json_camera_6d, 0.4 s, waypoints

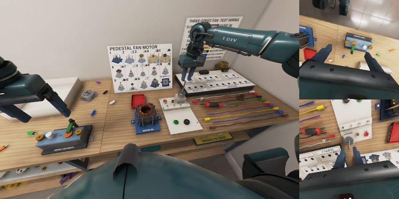R 195 -114 533, 0 71 71, -99 12 -12, 24. L -308 46 296, 1 70 71, -99 12 -11, 102. Base. Head -10 45. Camera 472, 0 -71 -71
{"right": {"position": [0.195, -0.114, 0.533], "rotation": [0.171, 0.697, -0.696, -0.985, 0.119, -0.123], "gripper": 0.024}, "left": {"position": [-0.308, 0.046, 0.296], "rotation": [0.165, 0.701, -0.694, -0.986, 0.123, -0.110], "gripper": 0.102}, "base": [0.000, 0.000, 0.000], "head": [-0.166, 0.785]}

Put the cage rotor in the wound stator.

{"right": {"position": [0.195, -0.072, 0.573], "rotation": [0.171, 0.697, -0.696, -0.985, 0.119, -0.123], "gripper": 0.024}, "left": {"position": [-0.308, 0.046, 0.296], "rotation": [0.165, 0.701, -0.694, -0.986, 0.123, -0.110], "gripper": 0.102}, "base": [0.000, 0.000, 0.000], "head": [-0.165, 0.785]}
